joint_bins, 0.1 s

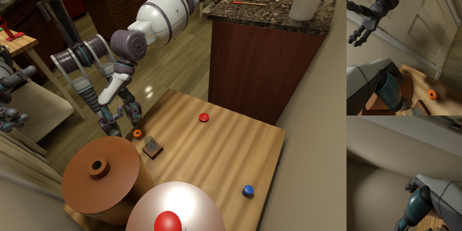R joints -30 13 18 138 88 -22 41, 411 -247 374, 56 80 21, 83 -54 -15, 119, tips 21 -14 152, 30 130 154, 6 130 155. L joints 62 38 -87 118 50 -45 -24, 482 -75 155, 37 -6 -93, 17 99 0, 35, tips 22 -20 153, 22 -96 155, 8 -55 92. Torso joints 568. Base. Camera 916 -162 628, -52 36 -77, 67 74 -11

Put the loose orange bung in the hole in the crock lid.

128 128 128 128 128 128 128 255 128 128 128 128 128 128 128 128 128 122 130 126 125 123 133 126 72 128 128 128 128 126 127 128 128 128 128 128 128 128
